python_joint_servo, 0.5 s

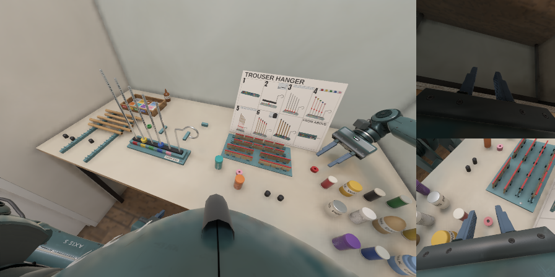R joints 71 60 -84 50 128 -101 52, 441 -422 862, -25 67 -69, 91 41 7, 40. L joints 37 57 -118 130 -38 -70 -77, 258 167 708, 71 -22 -67, 29 96 0, 35. Torso joints 360. Base. Head 3 46. Camera 110 4 1289, 70 3 -72, 5 -100 0
right.servo_j([1.232, 1.054, -1.460, 0.875, 2.240, -1.765, 0.913])
right.gripper.move(0.040)
left.servo_j([0.650, 0.988, -2.068, 2.273, -0.661, -1.224, -1.340])
left.gripper.move(0.035)
torso.move(0.360)
base.move(0.000, 0.000, 0.000)
head.move(0.049, 0.798)

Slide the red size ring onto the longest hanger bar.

right.servo_j([1.179, 1.017, -1.456, 0.774, 2.277, -1.755, 0.959])
head.move(0.052, 0.796)
